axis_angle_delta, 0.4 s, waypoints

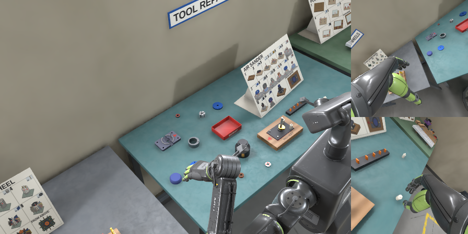R 256 -489 923, 0 -1 -100, 4 -100 1, 26, tips 15 26 124, 23 68 126, 7 67 125, -10 41 66, -21 39 60. L 289 340 1249, 0 0 -100, -100 0 0, 96, tips 15 12 123, 21 -106 124, 4 -106 125, -13 -107 122, -28 -104 102. Base. Camera -218 854 2266, 55 -46 -69, -71 -70 -10

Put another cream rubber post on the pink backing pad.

right position: -0.2 -0.1 -0.5; rotation: -0.37 0.53 -0.76 0.4; gripper: 2.7; thumb: 0.0 0.0 0.0; index: 0.0 0.0 0.0; middle: 0.0 0.0 0.0; ring: 0.0 0.0 -0.1; little: 0.0 0.0 0.0
left position: 0.0 0.0 -0.1; rotation: 0.20 0.97 0.11 0.1
base: 0.0 0.0 0.0
